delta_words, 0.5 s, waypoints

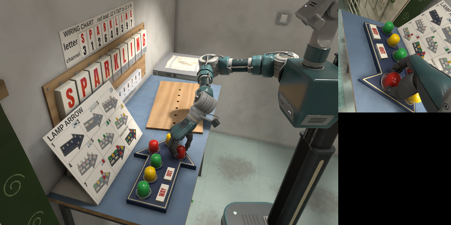R 67 698 775, -1 100 0, -88 -1 -47, 33, tips 16 22 124, 25 69 125, 7 71 125, -10 43 56, -22 42 51. Base. Camera 758, 2 55 83, 100 -3 0

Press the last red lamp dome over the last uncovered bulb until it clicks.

R down 1 tipaway 0 open 8t500495500i500504500m500503501r500500500l500500500 B500500500
